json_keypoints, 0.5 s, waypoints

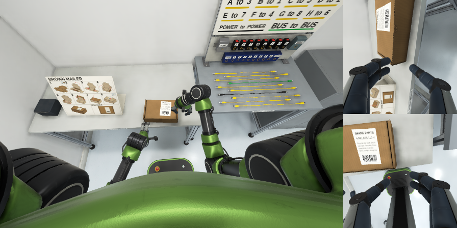R 432 -97 964, 3 0 -100, -10 -99 0, 41, tips 0 -29 146, 12 28 147, -12 28 147. L 374 130 885, 78 -8 -62, -61 7 -79, 40, tips 0 29 145, 12 -28 146, -12 -28 147. Base. Camera 92 -5 1678, 42 -4 -91, -8 -100 0
{"right": {"points": [428.1, -96.6, 1083.6, 435.3, -66.8, 963.7, 428.9, -127.1, 963.6], "thumb": [0.0, -29.5, 145.9], "index": [11.5, 28.2, 147.0], "middle": [-11.5, 28.3, 147.1]}, "left": {"points": [280.5, 139.6, 958.8, 355.8, 131.8, 861.0, 392.7, 127.4, 908.2], "thumb": [0.0, 29.1, 145.4], "index": [11.5, -28.0, 146.4], "middle": [-11.5, -28.3, 146.7]}, "base": [0.0, 0.0, 0.000]}

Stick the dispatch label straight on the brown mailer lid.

{"done": true}
